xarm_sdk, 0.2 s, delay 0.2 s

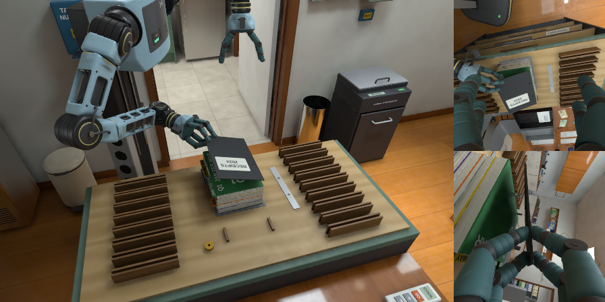R 341 -252 163, 92 -36 -15, 21 14 97, 0, tips 19 -5 130, 19 7 131, -19 7 130, -19 -5 130. L 418 -71 372, 5 -23 -97, 97 23 0, 112, tips 19 66 131, 19 -66 131, -19 -66 131, -19 66 131. Base. Camera 533 -1002 768, -14 75 -65, 99 17 -2
right.set_servo_cartesian([340.8, -252.1, 163.3, 98.6, 12.0, 70.5])
right.set_gripper_position(0)
right.move_thumb(18.6, -5.3, 129.6)
right.move_index(18.6, 6.6, 130.6)
right.move_middle(-18.6, 7.0, 130.3)
right.move_ring(-18.6, -4.9, 130.2)
left.set_servo_cartesian([418.3, -71.0, 372.0, -179.9, 13.4, 103.2])
left.set_gripper_position(850)
left.move_thumb(18.6, 66.1, 131.0)
left.move_index(18.6, -66.1, 131.0)
left.move_middle(-18.6, -66.1, 131.0)
left.move_ring(-18.6, 66.1, 131.0)
base.move(0.0, 0.0, 0.0)

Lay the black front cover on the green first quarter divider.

right.set_servo_cartesian([339.8, -252.0, 152.5, 98.2, 11.8, 70.7])
right.move_thumb(18.5, 21.8, 111.5)
right.move_index(18.6, -35.5, 92.9)
right.move_middle(-18.6, -33.9, 93.3)
right.move_ring(-18.6, 34.9, 93.1)
left.set_servo_cartesian([418.4, -71.0, 372.0, -179.9, 13.3, 103.2])
base.move(0.1, 0.0, 0.0)
